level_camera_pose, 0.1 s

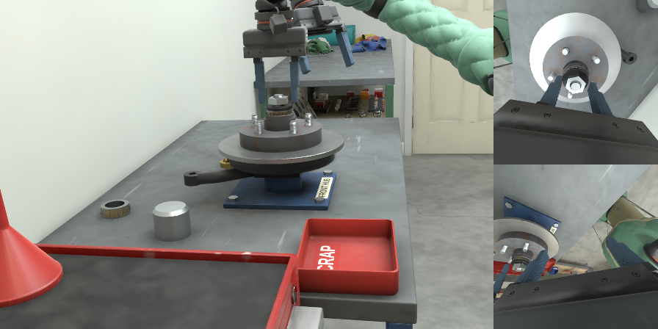R 162 155 1224, 24 90 -37, 84 0 54, 110. L 46 185 1049, 0 100 0, -98 0 20, 49. Camera 373, -2 29 96, 100 7 0
R540539556524590463584500554110 L511546512500600500402500520049

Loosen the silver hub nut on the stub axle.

L512546512500600500402500519049
